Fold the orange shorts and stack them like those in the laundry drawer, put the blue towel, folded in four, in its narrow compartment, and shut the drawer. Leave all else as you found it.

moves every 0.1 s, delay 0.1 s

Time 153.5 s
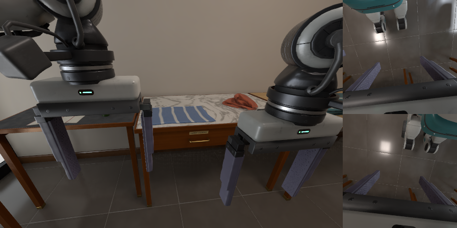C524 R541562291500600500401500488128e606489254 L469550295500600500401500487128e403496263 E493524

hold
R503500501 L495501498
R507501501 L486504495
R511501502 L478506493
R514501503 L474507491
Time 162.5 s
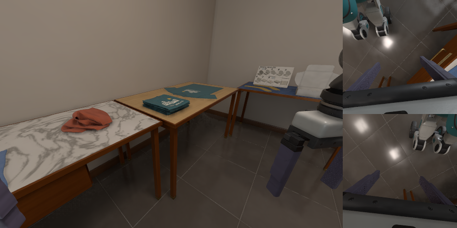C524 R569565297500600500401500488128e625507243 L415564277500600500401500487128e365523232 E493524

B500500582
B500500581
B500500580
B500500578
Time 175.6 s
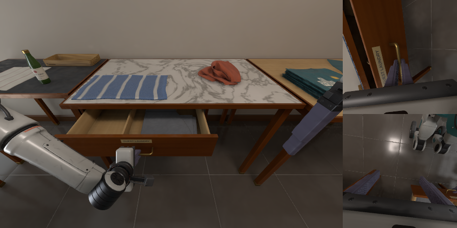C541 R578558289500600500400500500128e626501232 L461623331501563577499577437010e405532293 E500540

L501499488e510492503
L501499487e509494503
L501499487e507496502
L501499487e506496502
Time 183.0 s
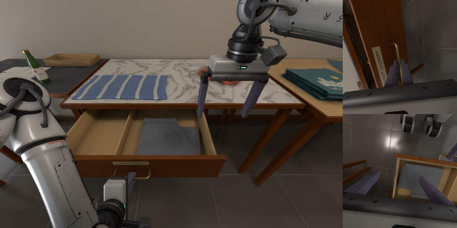C541 R538565326500600500400500500128e597509283 L462622306499564577499577436010e424532299 E500540

R520498488e516489482 L502498519
R523497487e517487479 L502498525
R525496485e518486476 L502498527e488490496
R527496483e519490474 L502498529e487491496
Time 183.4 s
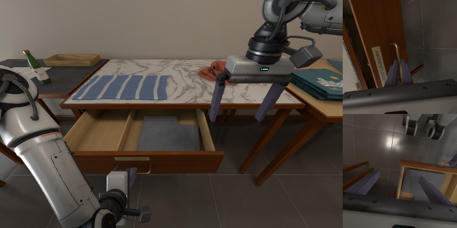C540 R547564321500600501400500500128e605504275 L461623311500566576499576434010e421528298 E500540

R528496482499501500500e520497475 L501498530
R530496481e520498473 L502498532e485495496
R531495481e520500473 L502498533502501499500e480501494
R530495481 L502498534e479503494
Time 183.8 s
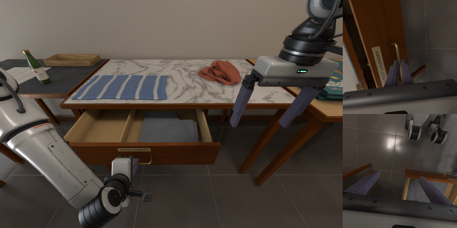C540 R560562313499600500400499500128e614501263 L461622322500566575499575434010e416525296 E500540

R531496481 L502498534e480505494
R531496482 L502498535502500498500e482507494
R529496482 L502498535e482510494
R527496483 L502498535e486510495
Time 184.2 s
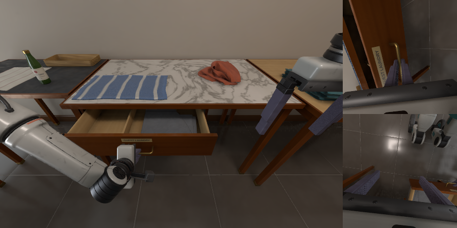C540 R573560304499600501400499500128e623506251 L461623334500566575499575434010e408527294 E500540

R526496485 L502498535e489511496
R524497486 L502498535e489511496
R521498487 L502498534e492512497
R519498489 L501498533e495509498
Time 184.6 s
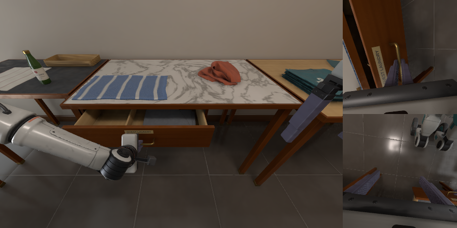C540 R584558297499600500400499500128e629512242 L461622346500566575499575434010e403531292 E500540

R515497491 L501498532e502503501
R509499495 L501498532
L502498530
L502498529e501506501
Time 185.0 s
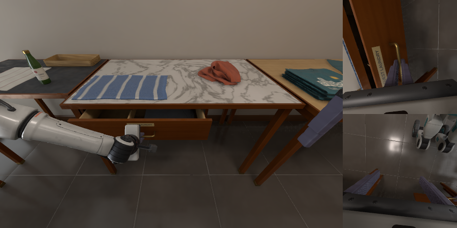C540 R589557294499600500400499500128e631517238 L461623357500566575499575434010e403532292 E500540

L502498527e499511500
L501499525e499509500
L501499523e502505501
L501499521501500499500
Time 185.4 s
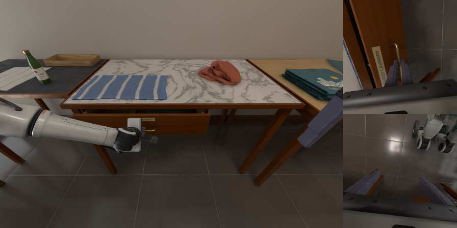C540 R589557294500600500400500500128e631517238 L461623366500566576499576434010e404535293 E500540

L502498518
L502498513
hold
hold
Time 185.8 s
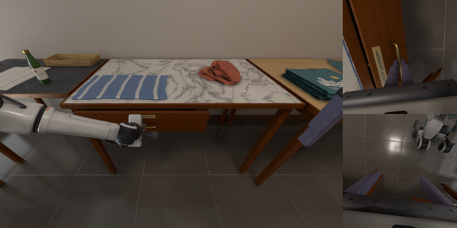C540 R589557294500600500400500500128e631517238 L461622370500566575499575434010e406535293 E500540

hold
hold
R500501501
R500501502
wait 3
L501498507
L501498509
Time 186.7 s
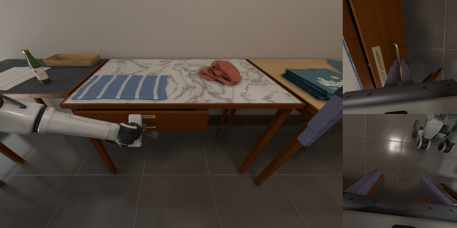C540 R589557294500600500400500500128e631516238 L461622370500566575499575434010e406535293 E500540

L501499511
L501499512
L501499512
L501499512
